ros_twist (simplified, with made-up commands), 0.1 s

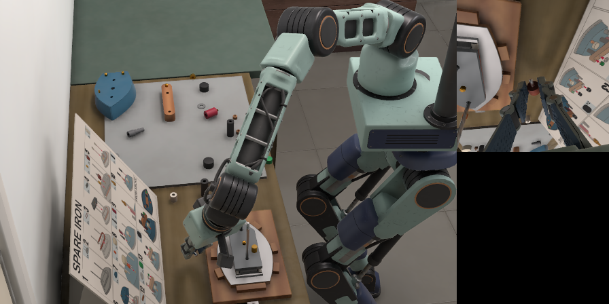R 474 426 842, 27 -36 -89, 85 52 5, 20. Base. Camera 419 1418 1988, -1 -75 -66, -100 1 1

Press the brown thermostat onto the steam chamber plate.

twist: {linear: {x: -0.049, y: -0.021, z: 0.070}, angular: {x: 0.71, y: 0.12, z: -0.10}}
gripper: {position: 0.010}
cmd_vel: {linear: {x: 0.000, y: 0.000}, angular: {z: 0.00}}
